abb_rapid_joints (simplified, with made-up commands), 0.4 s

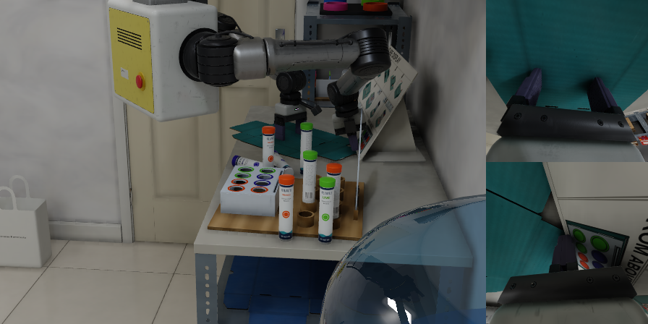R joints 93 22 -122 92 76 -62 22, 568 -125 883, 21 -13 -97, 78 -58 24, 0. L joints 86 27 -113 100 82 -67 -7, 489 99 875, 0 0 -100, -99 -13 0, 79. Torso joints 358. Base. Camera -741 -1607 1528, 49 80 -34, 85 -52 0
T_ROB_R: MoveAbsJ [93.0,22.3,-122.4,91.8,76.4,-62.1,22.3], v10, fine, tool0;
T_ROB_R: g_MoveTo 0.0;
T_ROB_L: MoveAbsJ [85.9,27.0,-112.5,100.4,81.5,-66.6,-6.5], v10, fine, tool0;
T_ROB_L: g_MoveTo 79.1;
Set_torso [358.2];
Set_base [0.0,0.0,0.0];

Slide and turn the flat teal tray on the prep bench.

T_ROB_R: MoveAbsJ [92.9,22.6,-123.2,91.3,76.1,-62.8,22.4], v30, fine, tool0;
T_ROB_R: g_MoveTo 1.1;
T_ROB_L: MoveAbsJ [84.6,27.1,-113.5,100.3,79.9,-65.5,-6.3], v30, fine, tool0;
T_ROB_L: g_MoveTo 80.2;
Set_torso [356.5];
Set_base [0.0,-0.1,0.0];
